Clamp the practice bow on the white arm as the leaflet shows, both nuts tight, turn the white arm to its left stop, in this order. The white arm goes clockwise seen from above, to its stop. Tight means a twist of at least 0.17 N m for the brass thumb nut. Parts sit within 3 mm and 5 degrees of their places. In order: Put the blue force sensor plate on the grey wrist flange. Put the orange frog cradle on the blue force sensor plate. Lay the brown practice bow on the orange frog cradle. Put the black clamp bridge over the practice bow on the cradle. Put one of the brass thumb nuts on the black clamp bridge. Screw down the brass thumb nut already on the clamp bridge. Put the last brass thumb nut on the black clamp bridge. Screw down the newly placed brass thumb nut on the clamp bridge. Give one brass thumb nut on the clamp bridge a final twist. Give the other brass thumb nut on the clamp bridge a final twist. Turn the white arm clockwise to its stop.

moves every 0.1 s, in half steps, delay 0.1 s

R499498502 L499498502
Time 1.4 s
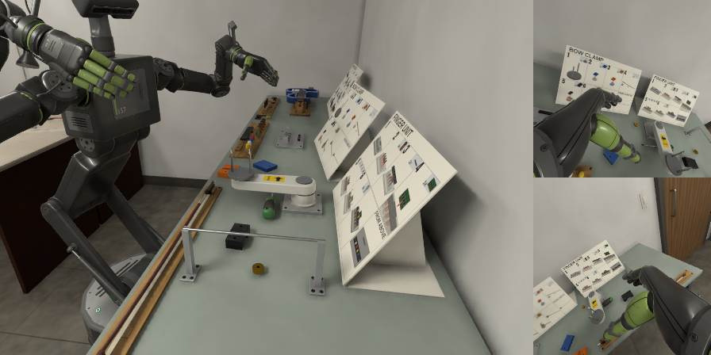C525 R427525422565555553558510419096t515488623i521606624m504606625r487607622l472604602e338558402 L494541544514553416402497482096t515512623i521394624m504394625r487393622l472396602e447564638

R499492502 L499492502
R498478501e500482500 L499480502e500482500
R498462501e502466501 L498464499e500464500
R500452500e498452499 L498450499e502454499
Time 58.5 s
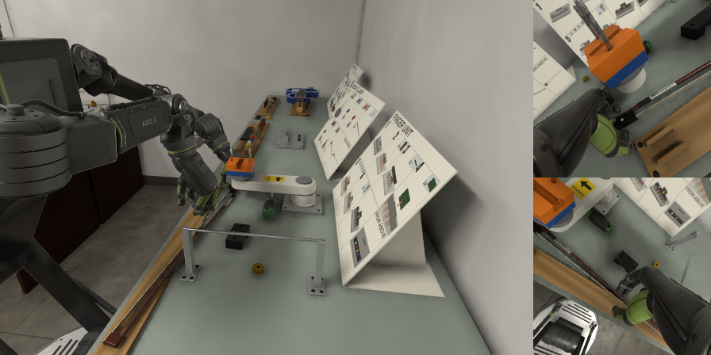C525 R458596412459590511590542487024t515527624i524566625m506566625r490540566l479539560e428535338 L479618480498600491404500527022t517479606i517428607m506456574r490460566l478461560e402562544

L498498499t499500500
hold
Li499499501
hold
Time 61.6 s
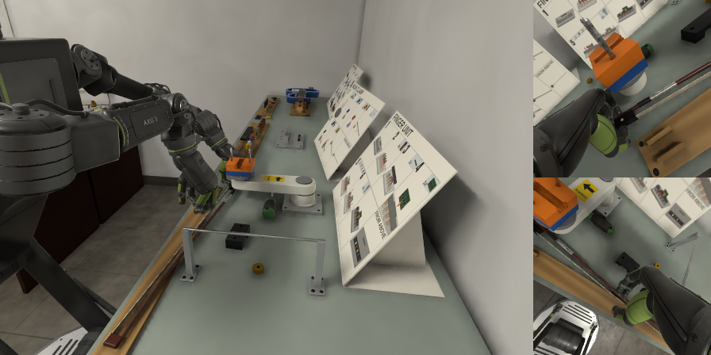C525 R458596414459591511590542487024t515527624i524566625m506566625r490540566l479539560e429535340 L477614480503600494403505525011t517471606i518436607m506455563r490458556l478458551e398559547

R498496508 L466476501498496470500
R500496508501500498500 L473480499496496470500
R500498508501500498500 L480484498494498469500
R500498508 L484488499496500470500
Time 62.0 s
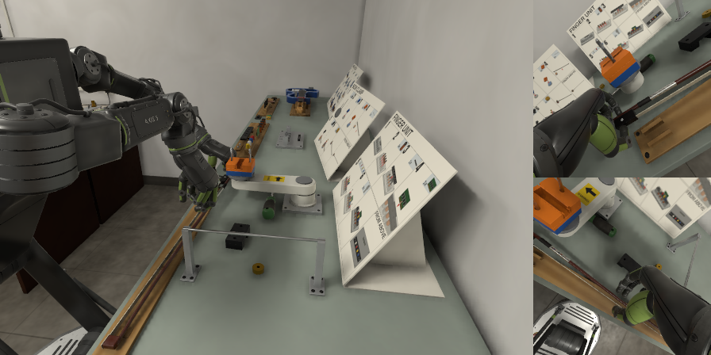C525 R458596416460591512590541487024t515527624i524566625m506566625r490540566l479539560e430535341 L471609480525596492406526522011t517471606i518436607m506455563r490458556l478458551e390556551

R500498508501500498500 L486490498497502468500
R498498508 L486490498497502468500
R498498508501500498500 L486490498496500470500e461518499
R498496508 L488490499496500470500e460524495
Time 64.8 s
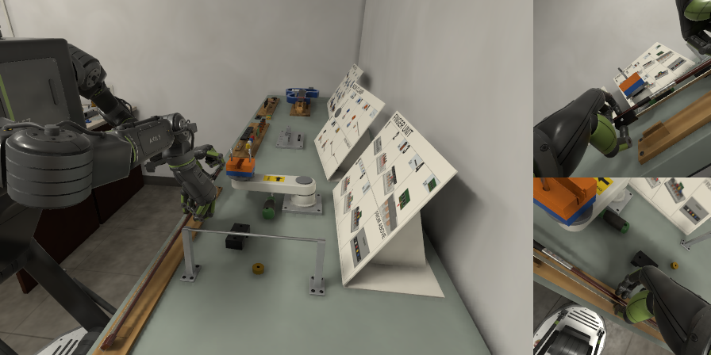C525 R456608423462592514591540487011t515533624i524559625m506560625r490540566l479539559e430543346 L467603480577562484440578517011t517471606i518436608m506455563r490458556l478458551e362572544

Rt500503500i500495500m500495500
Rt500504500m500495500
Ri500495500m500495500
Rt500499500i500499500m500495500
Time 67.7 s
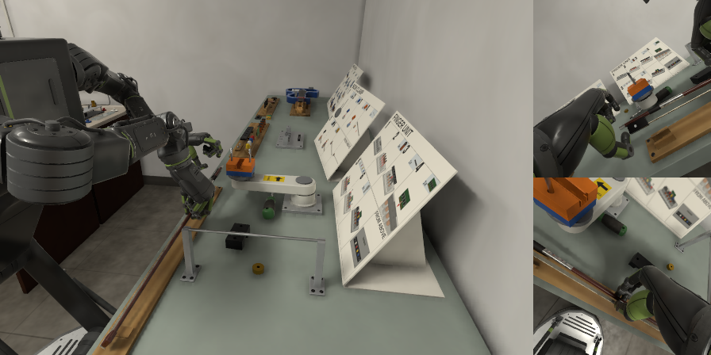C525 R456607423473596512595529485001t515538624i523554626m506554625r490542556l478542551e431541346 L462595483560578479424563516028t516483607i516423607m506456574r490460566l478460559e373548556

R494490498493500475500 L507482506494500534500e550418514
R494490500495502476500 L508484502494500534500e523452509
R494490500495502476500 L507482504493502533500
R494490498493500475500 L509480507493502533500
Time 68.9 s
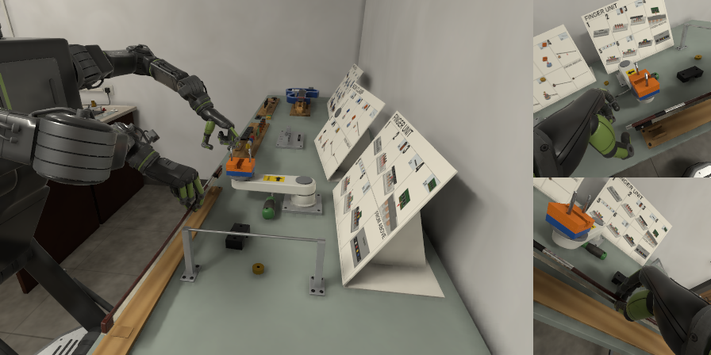C525 R456603423525597497595474484001t515538624i523554625m506554625r490542556l478542551e433541357 L465588486495594467401500516028t516483607i516423607m506456574r490460566l479461559e388529557

hold
hold
hold
hold
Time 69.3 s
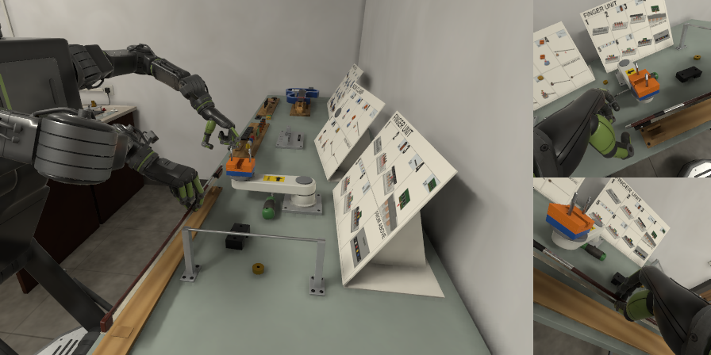C525 R456603423526597497595474484001t515538624i523554625m506554625r490542556l478542551e433541357 L465588486495594466401500516028t516483607i516423607m506456574r490460566l479461559e388529557

Li500500501
Lt501503506i500495508m499500508
Lt503512514i502484516m498491529
Lt501521516i505475515m499463546
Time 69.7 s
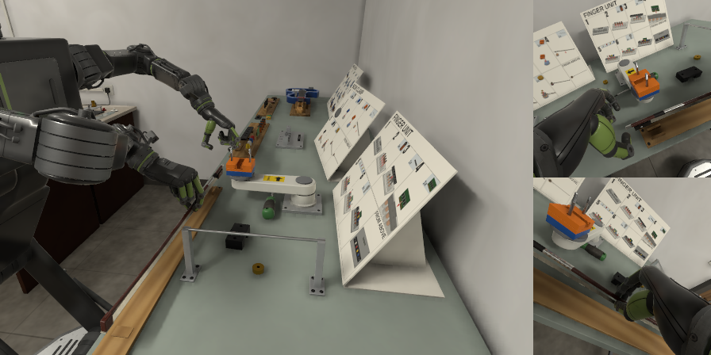C525 R456603423526597497595474484001t515538624i523554625m506554625r490542556l478542551e433541357 L465588486495594466401500516036t517487614i516416617m506456586r490460566l479461559e388529557

Ri498490496m500493497r500501499 Lt499524509i505479507m500441539
Lt499516503i506490501m502455521
Li503498500m502474503
Lt498503500i502499500m501489500
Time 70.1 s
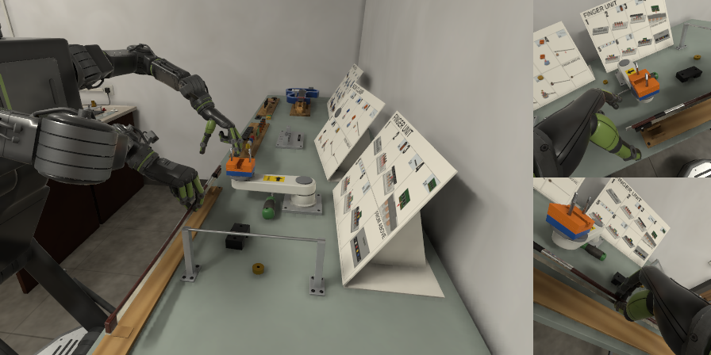C525 R456603423526597497595474484001t515538624i523554625m506555625r490543556l478542551e433541357 L465588486495594466401500516096t517511623i523395625m506401626r490460566l479461559e388529557

Lm500493499
hold
Lt500490501i500509501m500510500
L499502498t500486501i500514501m500512500
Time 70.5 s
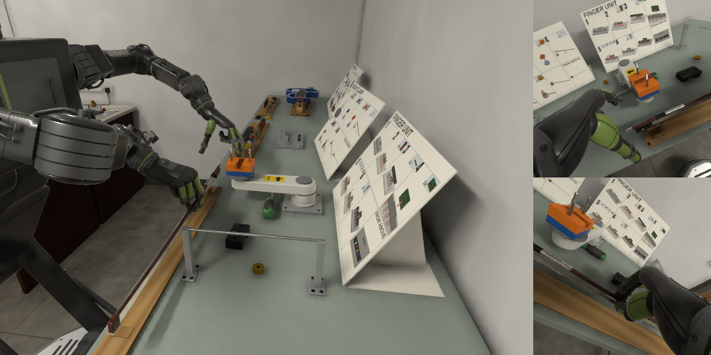C525 R456603423526597497595474484001t515538624i523554625m506555625r490543556l478542551e433541357 L465588486495594466401500516096t515510623i524397625m506397625r490460566l479461559e388529557

L501508496500502500500t500487501i500513500m500512500
L502512494i500511500m500512500
L502516494t500495500i500512500m500512500
L500518494500502500500t500499498i500512500m500512500
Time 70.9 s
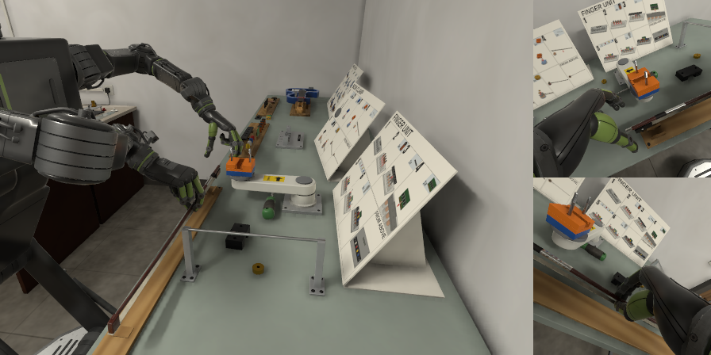C525 R456603423526597497595474484001t515538624i523554625m506555625r490543556l478542551e433541357 L466591485494594466401500517066t515495626i523415626m506414626r490460566l479461559e390528556

L500520494t500498498i500511500m500512500
L499518496t500491500i500512500m500512500
L499516498t500488500i500512500m500512500e511490497
L499514498t500489500i500506500m500506500e511488497
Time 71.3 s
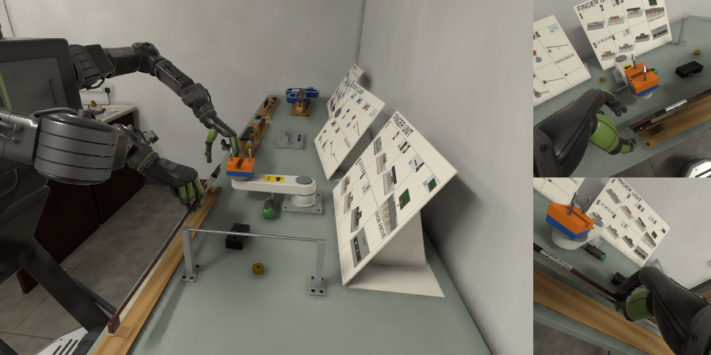C525 R456603423526597497595474484001t515538624i523554625m506555625r490543556l478542551e433541357 L467595485494594466402500517043t515488625i524430626m506429626r490460566l479461559e393527556

Re501498502 L499510498t500489500i500505500m500506500e511490497
L496508499t500489500e507496498
L496504499t500496500i500501500m500501500e504496495
Lt500496499i500503499m500504499r500500499
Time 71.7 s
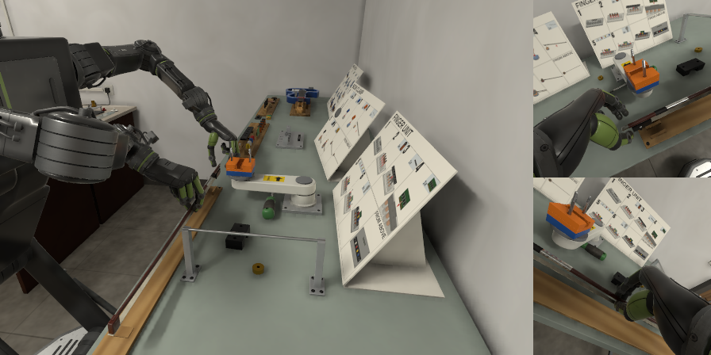C525 R456603423526597497595474484001t515538624i523554625m506555625r490543556l478542551e433540357 L466598485494594466402500517026t515476625i524435626m506434626r490460566l479461559e394525555

L499498498t500499500i500501500m500501500r499500500
L499498498t500494499i500502499m500503499r500500499
Lt501491498i500503499m500503498r500500497l500499498
Rt501514495 L496498499t500495500i500501500m500501500r500500501l500500501
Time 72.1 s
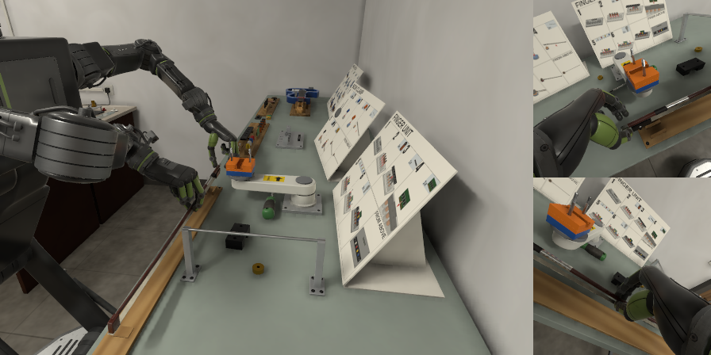C525 R456603423526597497595474484001t515538624i523554625m506555625r490543556l478542551e433540357 L467598485494594466402500517018t515470624i523438625m506438624r490460565l479461559e395525555

L490500499500496500500t500501501i500499501r500500501l500500501
L487500501t500498500i500501500m500501500r500500501l501500500
Rt501513495i499491496 L492498500t499497500i500504500m500504500l501500500
hold
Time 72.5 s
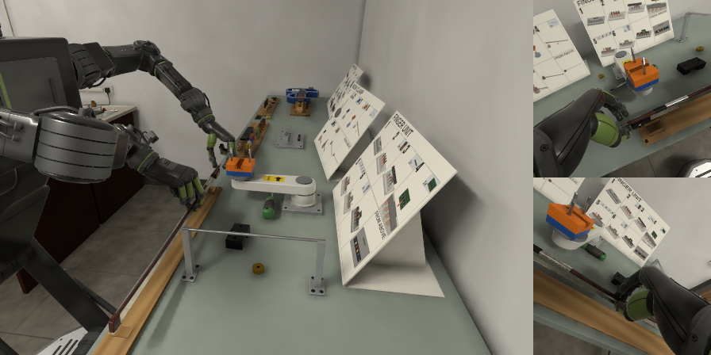C525 R456603423526597497595474484001t515538624i523554625m506554625r490543556l478542551e433540357 L465598485495594466401500515014t515468624i524439625m506439625r490460566l479461559e393526556

Rm499494497 Lt500497501i500504501m500504501l500500501
Ri498493497 Lt500497500i500504500m500504500
L499498498501498498500t500496500i500505500m500505500
Lt500495500i500506500m500505500
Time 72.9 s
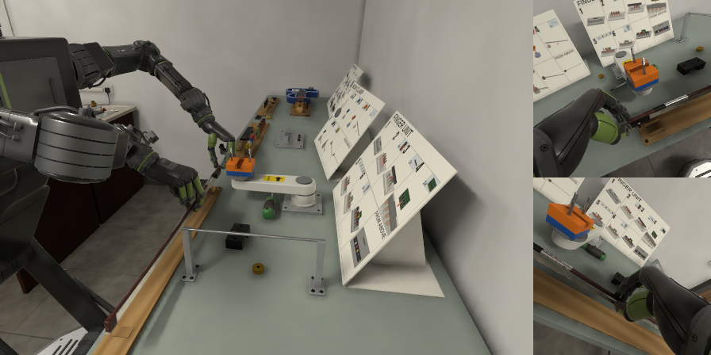C525 R456603423526597497595474484002t515537624i523554625m506554625r490543556l478542551e433540357 L465598485495594466401500515006t515465624i524444626m506444625r490460566l479461560e393526556

Lt500499500i500501500m500501500
Lt501493497i499503498m500502498l500500499
Lt501487495i498505497m500504497r500500497l500500497
Lt502484494i498507497m499507496
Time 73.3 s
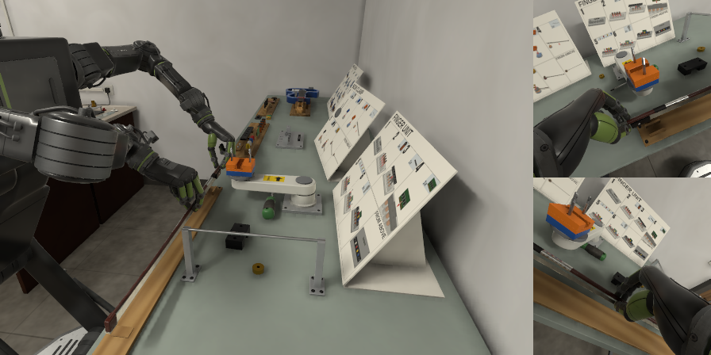C525 R456603423526597497595474484002t515537624i523554625m506554625r490543556l478542551e433540357 L465598485496594466401501515004t515464624i524445625m507445625r490460565l479461559e393526556

Li498508497r500500497l501500497
R497492497 L496492499r500500497l501499497
R497480497 L497480497
R497462495 L499462496t501486495r500500497l500500498
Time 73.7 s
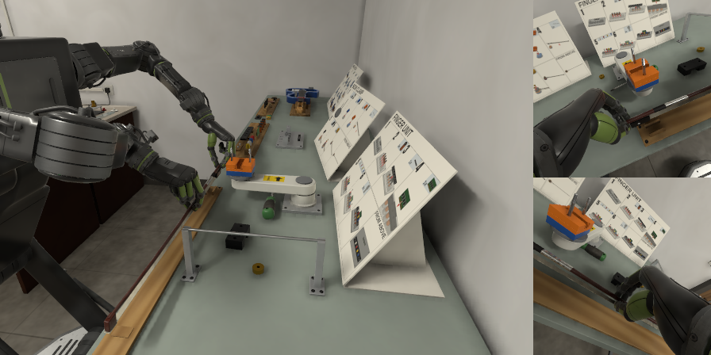C525 R456601423526597497595474484002t515538624i523554625m506554625r490543556l478542551e434539356 L465597485496594466401501515003t515463624i523445625m506445625r490460561l479460555e392526556

R498444491 L500444494r500499497l500500498
R499430489 L500428492
R497420489e502454486 L501418490
R499418489e501448490 L503416488i499508497r500499498l500499498
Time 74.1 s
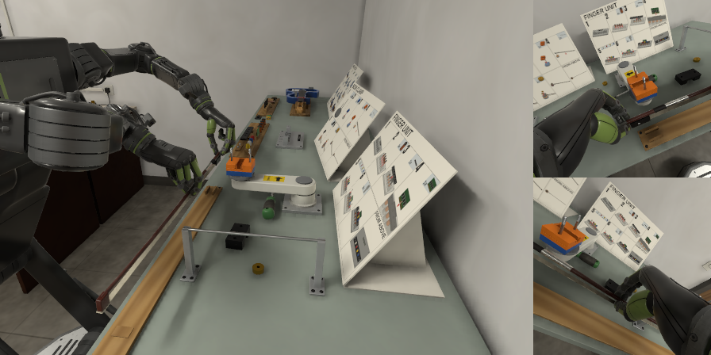C525 R456587421526597497595474484002t515538624i523554625m506554625r490543556l478542551e434532353 L466582483496594466401501515003t515463624i523445625m506445625r490459558l479460553e389528557

R506418485e497450482 L508416488e502492499
R519422478e491452473 L520420481e528450489
R536436471 L537434471r499499499l500499499e552418480
R552450463 L556448464e566404467
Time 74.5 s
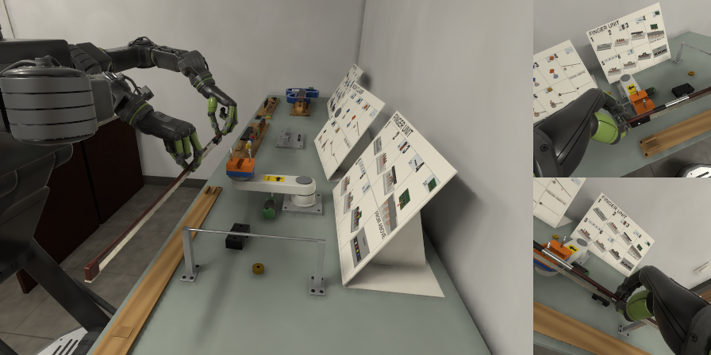C525 R461570418526597497595474484002t515538624i523554625m506554625r490543556l478542551e432522347 L470566480496594466401501515003t515463624i524445625m506445625r490458556l478459551e395518555

R562478458 L564478460e570422460
R563490462 L563490462
R550498471 L548500470
R531504480 L531506480
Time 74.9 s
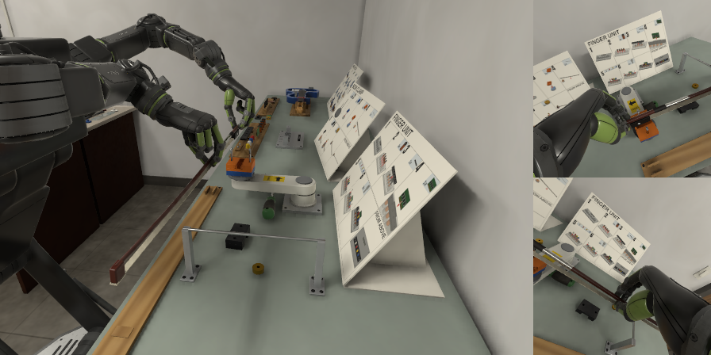C525 R474568409525597497595474484002t515538624i523554625m506554625r490543556l478542551e429520339 L483563472495594467401500515003t515463624i524445625m506445625r490458556l478458551e408504546

R511516491 L513516491
R501526498 L501526498
R498534499 L496536499500500500500
R499538498 L497538497
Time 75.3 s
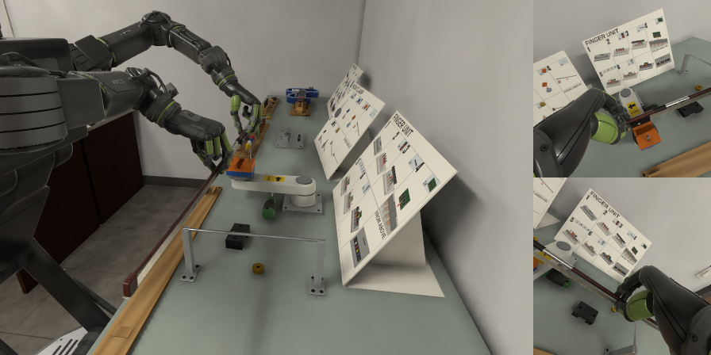C525 R475573409526597497595474484002t515538624i523554625m506554625r490543556l478542551e429524339 L485569471495594466401500515003t515463624i524445625m506445625r490458556l478458551e411504544

R499532498 L497532497
R499522498e502508507 L497522497
L496510499
hold
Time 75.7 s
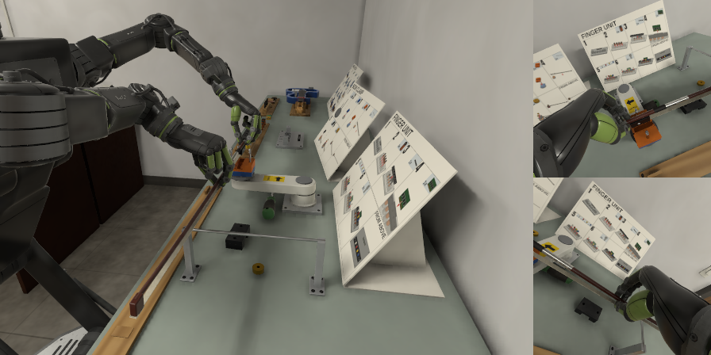C525 R476579408526597497595474484002t515538624i523554625m506554625r490543556l478542551e429526339 L485574471495594466401500515003t515463624i524445625m506445625r490458556l478458551e413505544

hold
hold
R499504496499498496500 L495506496499498496500
R501510496498496493500 L493512496498498493500
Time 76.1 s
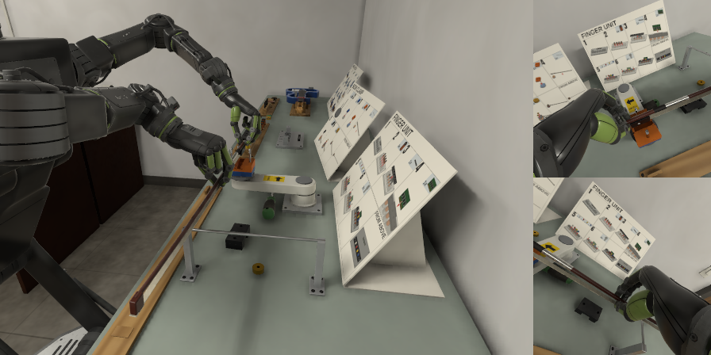C525 R476579408527596497595473484002t515538624i523554625m506554625r490543556l478542551e429526339 L485575471496594466401501514003t515463624i524445625m506445625r490458556l478458551e413506544

R501512496496496491500 L491514495498498491500
R501508496498498491500 L491512495498496491500
R499510496 L493512496
R499512498 L495510496e505500497
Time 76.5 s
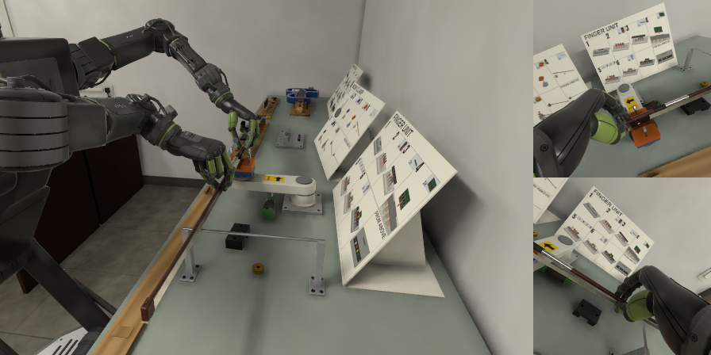C525 R476582408532595495594468487002t515538623i523554625m506554625r490543556l478542551e429528338 L484578470502593465401507512003t515463624i524445625m506445625r490458556l478458551e412509545

R499508498 L497508497e506492495
R499504498 L499506498e506492495
R498504499 L498504499e506496495
R496504499 L496504499e506498495
